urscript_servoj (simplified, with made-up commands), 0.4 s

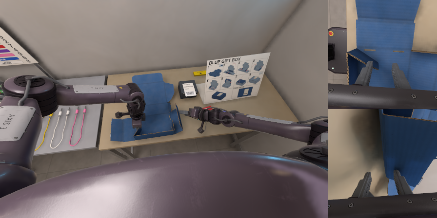R joints 30 62 -79 94 -3 5 111, 469 -183 75, 50 61 -62, -2 72 69, 46. L joints 77 19 -116 86 -67 -15 68, 430 109 79, 2 14 -99, 100 -1 2, 40. Torso joints 930. Base. Camera 121 -11 774, 49 -6 -87, -13 -99 0
right: servoj([0.5217, 1.0748, -1.3870, 1.6370, -0.0525, 0.0930, 1.9301])
right: rq_move(148)
left: servoj([1.3408, 0.3325, -2.0168, 1.5048, -1.1647, -0.2576, 1.1889])
left: rq_move(162)
set_torso([0.930])
set_base([0.000, 0.000, 0.0000])

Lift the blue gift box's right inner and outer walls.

right: servoj([0.5162, 1.0547, -1.3797, 1.6494, -0.0495, 0.0798, 1.9389])
left: servoj([1.3369, 0.3338, -2.0194, 1.5049, -1.1580, -0.2623, 1.1893])
set_base([0.000, 0.000, 0.0001])
